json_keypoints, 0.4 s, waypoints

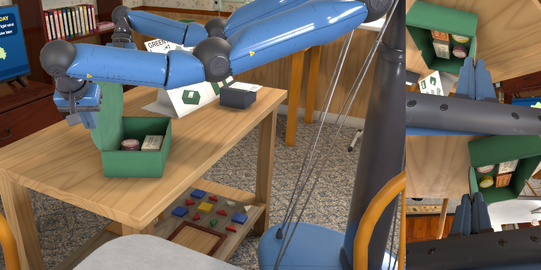R 719 -90 948, -2 60 -80, -100 0 2, 6. L 720 249 948, -2 -53 -85, 100 0 -2, 5. Base. Camera 407 1171 1343, 3 -91 -42, -100 -3 -1
{"right": {"points": [721.0, -161.5, 1043.8, 732.0, -89.7, 947.4, 706.0, -89.7, 948.0]}, "left": {"points": [722.5, 313.0, 1049.7, 732.4, 248.9, 947.9, 707.1, 249.0, 948.5]}, "base": [0.0, 0.0, 0.000]}

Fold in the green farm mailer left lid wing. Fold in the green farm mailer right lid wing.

{"right": {"points": [686.7, -155.1, 1044.6, 715.2, -88.7, 948.0, 692.3, -82.3, 948.6]}, "left": {"points": [689.7, 306.6, 1051.1, 716.4, 248.8, 948.6, 692.2, 242.1, 949.2]}, "base": [0.2, 0.0, 0.000]}
